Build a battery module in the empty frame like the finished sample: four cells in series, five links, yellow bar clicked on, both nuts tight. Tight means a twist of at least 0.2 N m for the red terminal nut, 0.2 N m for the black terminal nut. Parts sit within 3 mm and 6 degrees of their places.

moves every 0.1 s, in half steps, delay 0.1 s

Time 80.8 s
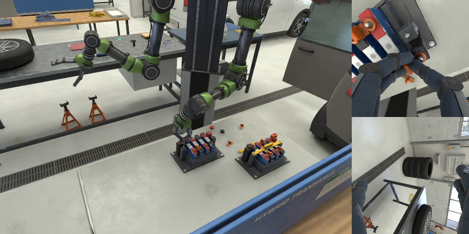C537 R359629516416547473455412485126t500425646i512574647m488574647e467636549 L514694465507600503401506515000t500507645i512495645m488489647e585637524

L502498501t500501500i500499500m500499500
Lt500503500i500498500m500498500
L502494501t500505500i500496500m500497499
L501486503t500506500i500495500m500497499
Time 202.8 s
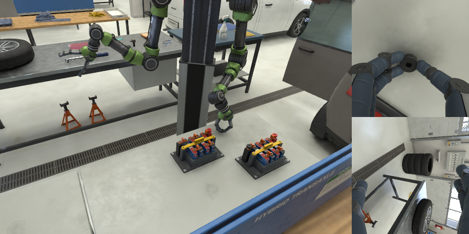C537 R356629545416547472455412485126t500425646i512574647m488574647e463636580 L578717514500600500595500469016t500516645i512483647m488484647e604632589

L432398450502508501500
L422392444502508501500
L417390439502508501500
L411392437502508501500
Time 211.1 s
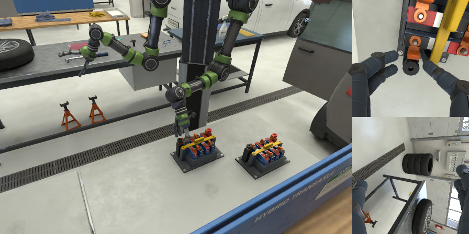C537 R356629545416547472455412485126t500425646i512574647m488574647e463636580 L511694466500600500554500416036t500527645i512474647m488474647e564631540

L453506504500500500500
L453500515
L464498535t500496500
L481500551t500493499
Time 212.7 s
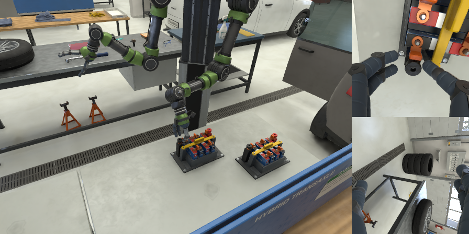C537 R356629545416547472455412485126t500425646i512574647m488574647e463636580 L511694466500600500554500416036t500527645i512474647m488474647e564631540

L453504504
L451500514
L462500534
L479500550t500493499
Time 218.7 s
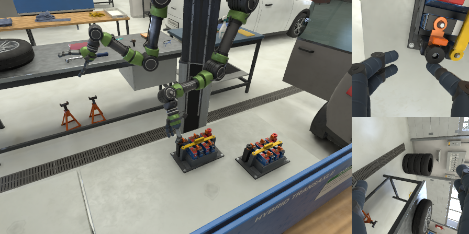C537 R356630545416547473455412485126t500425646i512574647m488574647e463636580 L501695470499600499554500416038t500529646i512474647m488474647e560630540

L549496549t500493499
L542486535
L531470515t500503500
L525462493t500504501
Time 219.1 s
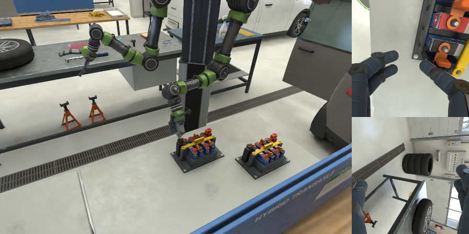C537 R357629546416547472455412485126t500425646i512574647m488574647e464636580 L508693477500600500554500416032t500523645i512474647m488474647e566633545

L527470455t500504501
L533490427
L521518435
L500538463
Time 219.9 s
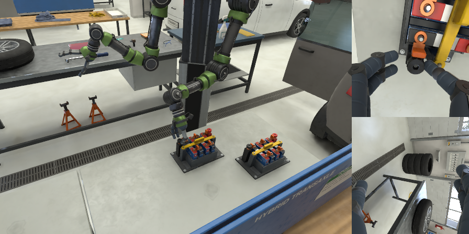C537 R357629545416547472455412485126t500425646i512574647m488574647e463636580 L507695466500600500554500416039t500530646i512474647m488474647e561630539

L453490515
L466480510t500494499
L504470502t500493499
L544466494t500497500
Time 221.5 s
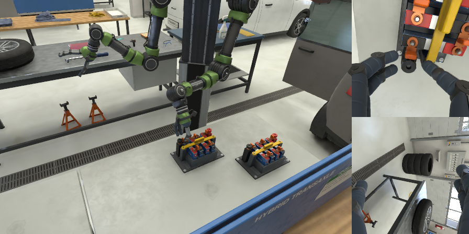C537 R356629545416547472455412485126t500425646i512574647m488574647e463636580 L513690466500600500554500416036t500527645i512474647m488474647e566632541

hold
L504498502
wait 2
L493520506
L481538509
L465536505
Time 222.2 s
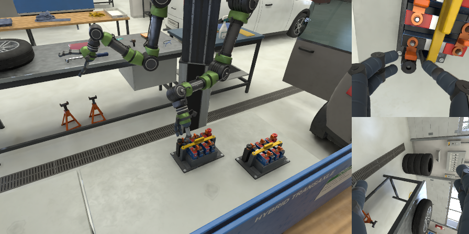C537 R356629545416547472455412485126t500425646i512574647m488574647e463636580 L512693466500600500554500416036t500527645i512474647m488474647e565632541

L454520500
L451506503
L450498512
L455490514
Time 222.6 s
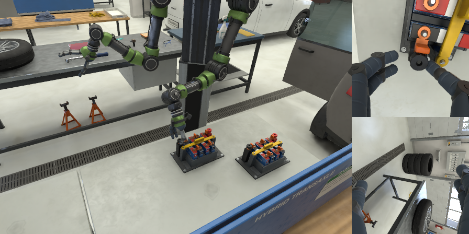C537 R356629545416547472455412485126t500425646i512574647m488574647e463636580 L505695466500600500554500416041t500532646i512474647m488474647e560630538

L468480510t500493499
L505470504t500493499
L545466495t500497500
L573474491t500501500
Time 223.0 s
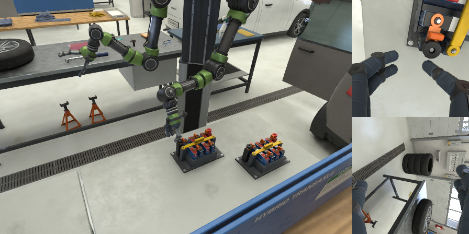C537 R356630545416547472455412485126t500425646i512574647m488574647e463636580 L503692467500600500554500416035t500526645i512474647m488474647e559629538

L579490492
L550516499
L513538505
L477536503
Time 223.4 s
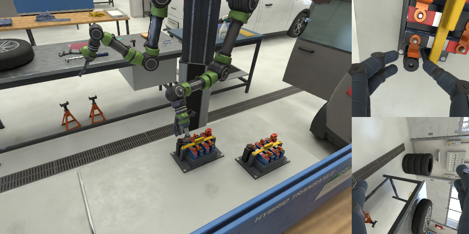C537 R357629545416547472455412485126t500425646i512574647m488574647e463636580 L512693466500600500554500416036t500527645i512474647m488474647e565632541

L457520499
L451506503
L452498512
L455490514t500496500
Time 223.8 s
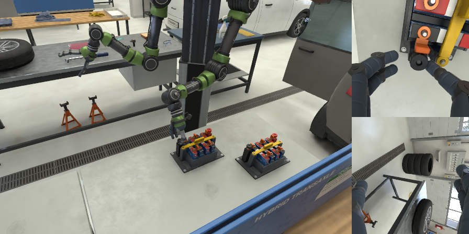C537 R356629545416547472455412485126t500425646i512574647m488574647e463636580 L505695466500600500555500416042t500533646i512474647m488474647e560630538

L466478510t500493499
L503470503t500492499
L544466494t500497499
L573474491t500501500
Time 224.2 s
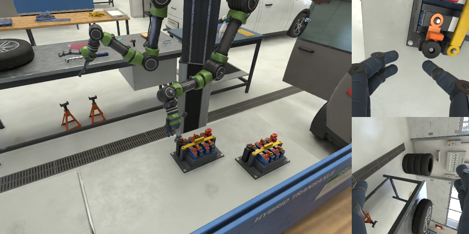C537 R356630545416547472455412485126t500425646i512574647m488574647e463636580 L503692467500600500554500416034t500525645i512474647m488474647e559629538

L579488492500498500500
L557500493500486500500
L528508496500474500500
L506512496500464500500
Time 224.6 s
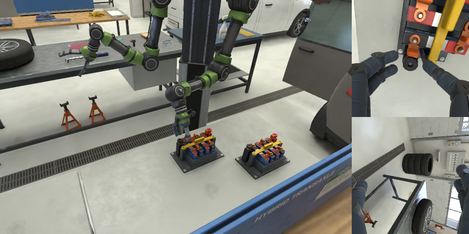C537 R357629545416547472455412485126t500425646i512574647m488574647e463636580 L513691465500600500559500419036t500527645i512474647m488474647e565631540

L495514496500458500500
L493516495500456500500
L493516495500456500500
L495516496500456500500
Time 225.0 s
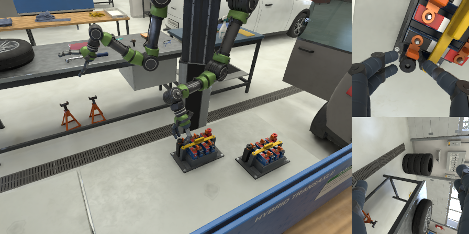C537 R356630545416547472455412485126t500425646i512574647m488574647e463636580 L512693464500600500576500435036t500527645i512474647m488474647e561629536

L495514496500458500500
L497510497500468500500
hold
hold
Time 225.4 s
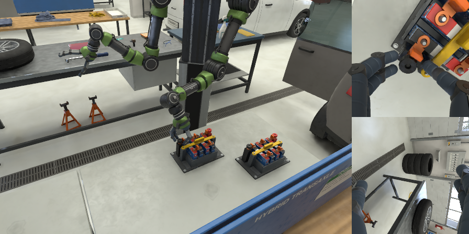C537 R356629545416547472455412485126t500425646i512574647m488574647e463636580 L511695464500600500587500451036t500527645i512474647m488474647e557627532

hold
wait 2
Lt500495500i500506500m500505500
hold
Lt500495500i500506500m500505500
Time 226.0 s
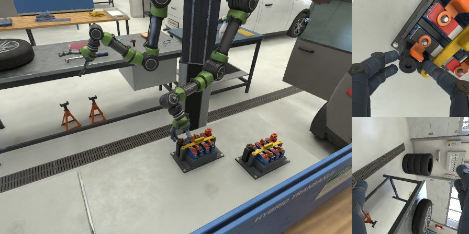C537 R356629545416547472455412485126t500425646i512574647m488574647e463636580 L511696464500600500587500451032t500525645i512477647m488476647e557626532

Lt500495500i500506500m500505500
Lt500495500i500506500m500505500
Lt500495500i500501499m500505500
Lt500495500i500500499m500505500
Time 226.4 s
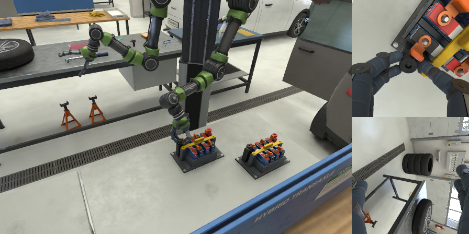C537 R356629545416547472455412485126t500425646i512574647m488574647e463636580 L511696464500600500587500451021t500519645i512481648m488481647e557626532

Lt500499500i500503499m500501500
Lt500487494i500514495m500511496
Lt500476487i500523491m500520491
L501498503500508500500t500475486i500524490m500521490
L501498503500520500500i500524490m500521490
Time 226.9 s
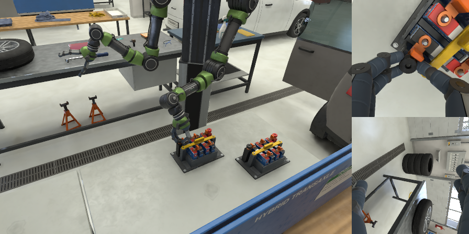C537 R356629545416547472455412485126t500425646i512574647m488574647e463636580 L511696464500600500587500451015t500515644i512483646m488484646e557627532

L501498503500532500500t500475487
L503496503500540500500m500521491
L503496503500536500500t500471484i500526488m500524489
L503496503498524499500t500468481i500529486m500527487
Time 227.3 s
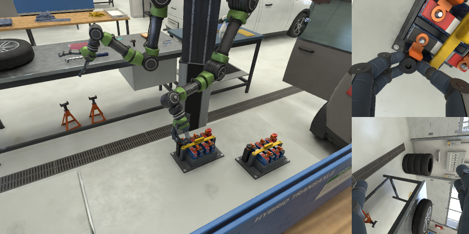C537 R356629545416547472455412485126t500425646i512574647m488574647e463636580 L511696464500600500577500436015t500516644i512483646m488484646e559628535

Lt500467480i500530485m500528486
Li500529486
L504496502500502500500
hold
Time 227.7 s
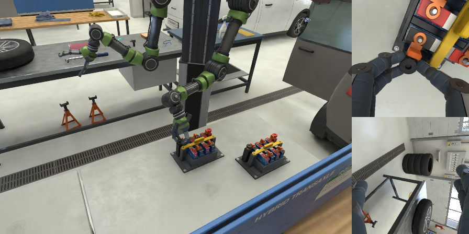C537 R356629545416547472455412485126t500425646i512574647m488574647e463636580 L511696464500600500573500432014t500516644i512484646m488484646e560629536

hold
hold
L503496503500514500500
L503496503500528500500
L503496503500540500500
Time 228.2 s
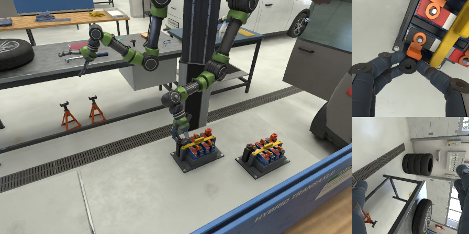C537 R356629545416547472455412485126t500425646i512574647m488574647e463636580 L511696464500600500571500430014t500515644i512484646m488484646e560629536

L504496502497542501500
L506496502497532501500
hold
hold
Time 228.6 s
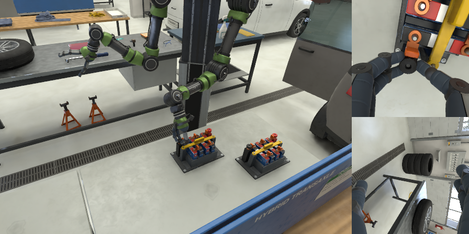C537 R356629545416547472455412485126t500425646i512574647m488574647e463636580 L510696463500600500556500417014t500515644i512484646m488485646e563631538

hold
hold
L505498504t500475486i500523490m500521490
L503498503500500500500t500491496i500508497m500507497
Lt500501500i500499500m500499500
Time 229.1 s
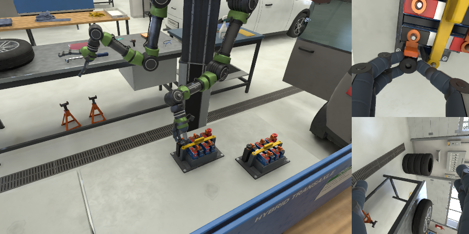C537 R356629545416547472455412485126t500425646i512574647m488574647e463636580 L510696463499600500555500416015t500516644i512483647m488485646e563631539

L504498502500496500500t500502500i500498500m500498500
L504498502500486500500t500503500i500497500m500497500
L504498502500474500500
L503498503500464500500
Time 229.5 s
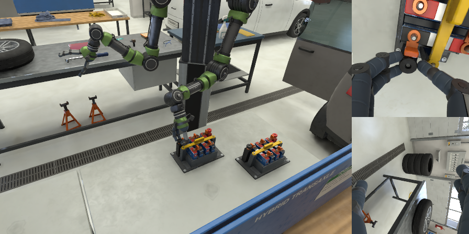C537 R356629545416547472455412485126t500425646i512574647m488574647e463636580 L511696463500600500560500420022t500519644i512480647m488481646e562630538

L503498503500460500500m500499500
L502498501500458500500
L502498501500456500500
L504500502500456500500t500501501i500499500m500499500
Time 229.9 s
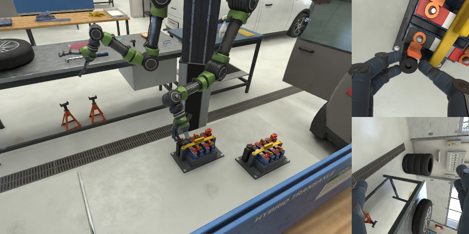C537 R356629545416547472455412485126t500425646i512574647m488574647e463636580 L511696464500600500576500435023t500520644i512479647m488480646e559628535

L504498502500458500500t500502501
L504498502501470498500t500502501m500498500
Lt500502500
L502498501500492500500
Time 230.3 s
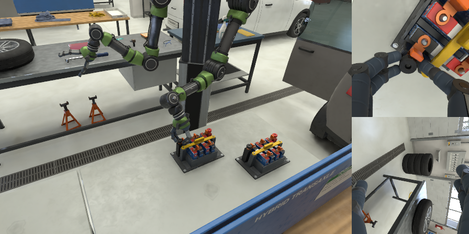C537 R356629545416547472455412485126t500425646i512574647m488574647e463636580 L511695463500600500587500450026t500522645i512479647m488478646e557627532

Lt500496500i500505500m500504500
hold
Li500506500
Lt500496500i500500499m500504500
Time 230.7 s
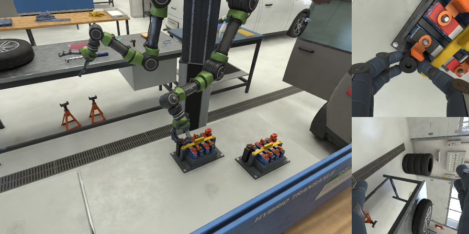C537 R356629545416547472455412485126t500425646i512574647m488574647e463636580 L511696464500600500587500452020t500519645i512481647m488481646e557626532

Lt500496500i500500499m500499500
Lt500487495i500512496m500509497
Lt500478489i500522492m500518493
Lt500476487i500524490m500521491
L501498503500502500500i500524490
L501498503500514500500t500475486i500525489m500521491
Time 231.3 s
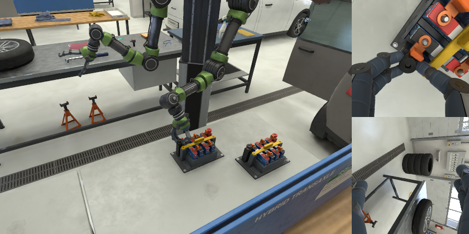C537 R356629545416547472455412485126t500425646i512574647m488574647e463636580 L511696463500600500587500451015t500515644i512482646m488484646e557626532

L503496503500528500500t500472484i500528488m500523490
L503496503500538500500t500477488i500523490m500519492
L503496503500540500500t500475487i500525490m500520492
L505496504500530500500t500472484i500527488m500522490
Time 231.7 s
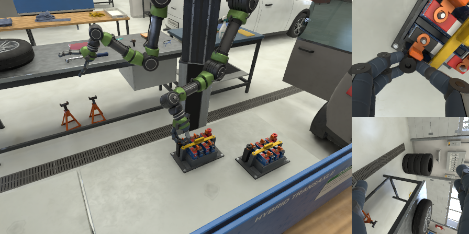C537 R356629545416547472455412485126t500425646i512574647m488574647e463636580 L511696463500600500580500440015t500515644i512482646m488485645e559628534

Lt500469481i500530486m500525488
Lt500468480i500531485m500526487
hold
hold
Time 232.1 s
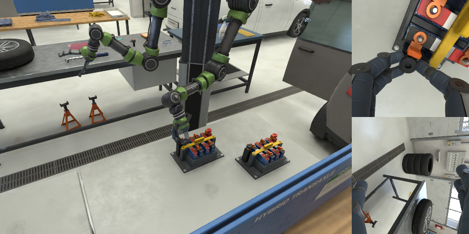C537 R356630545416547472455412485126t500425646i512574647m488574647e463636580 L511696463500600500574500432014t500515644i512483647m488485646e560629535

L504496506500516500500
L504496506498530499500
L504496506498540499500
L507496505498542499500
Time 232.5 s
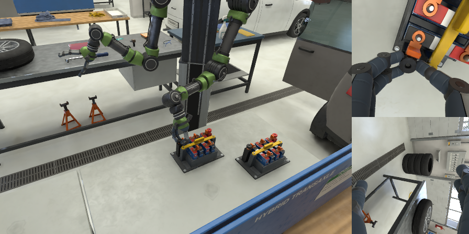C537 R356630545416547472455412485126t500425646i512574647m488574647e463636580 L510696463500600500566500425014t500515644i512483646m488485646e561630537

L507496505500532500500
hold
hold
hold
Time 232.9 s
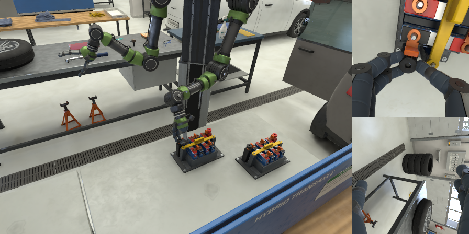C537 R356630545416547472455412485126t500425646i512574647m488574647e463636580 L510696463499600500556500417014t500515644i512483647m488485646e563631538

hold
L505498504t500475486i500524489m500520491
Lt500491496i500509497m500507497
L503496503t500501500i500499500m500499500
L505498504500498500500t500502500i500498500m500498500
L505498504500488500500t500502500i500497500m500497500
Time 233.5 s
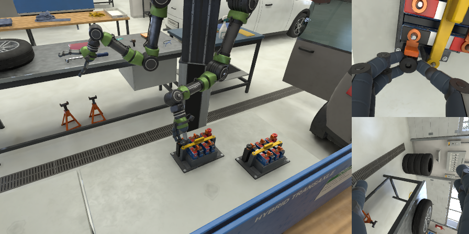C537 R356629545416547472455412485126t500425646i512574647m488574647e464636580 L510696463500600500555500417018t500517644i512481647m488483646e563630538

L504498502500476500500t500502500m500498500
L504498502500466500500i500498500
L502498501500460500500
L502498501500456500500
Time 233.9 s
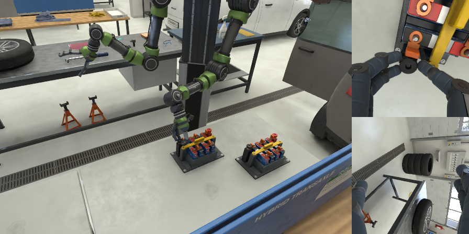C537 R356629545416547472455412485126t500425646i512574647m488574647e463636580 L511696464500600500565500424023t500519644i512479647m488480646e561629537

L502498501500456500500m500500499
L504498502500456500500
L504498502500458500500t500502500m500499500
L503498503501468498500t500503501m500498501
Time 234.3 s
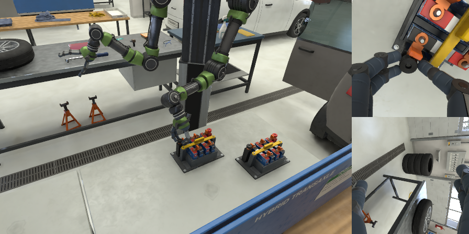C537 R356629545416547472455412485126t500425646i512574647m488574647e463636580 L511696464499600500581500442023t500519644i512478647m488480645e558627533

hold
hold
L504500502500498500500t500497501i500505500m500503501
Lt500495500m500504500
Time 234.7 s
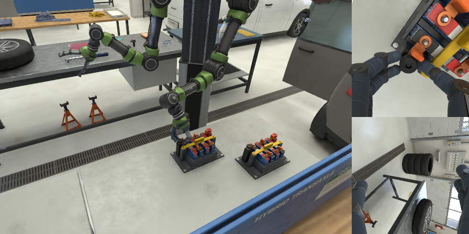C537 R356629545416547472455412485126t500425646i512574647m488574647e463636580 L511696464500600500587500451027t500522645i512478647m488479646e557626532

Lt500495500i500506500m500505500
Lt500494500i500501500m500506500
Lt500499500i500502500m500501500
Lt500486494i500513495m500511496
Lt500474486i500523490m500521491
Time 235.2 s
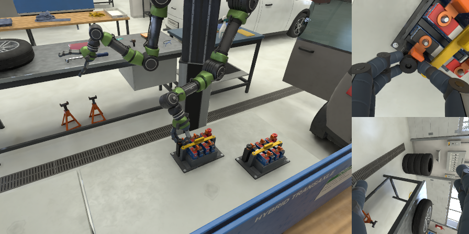C537 R356629545416547472455412485126t500425646i512574647m488574647e463636580 L511696464500600500587500451019t500517646i512481647m488482647e557626532

Lt500474486i500523490m500521490
L501498503500502500500m500522491
L501496503500514500500i500523490
L501496503500526500500m500521491
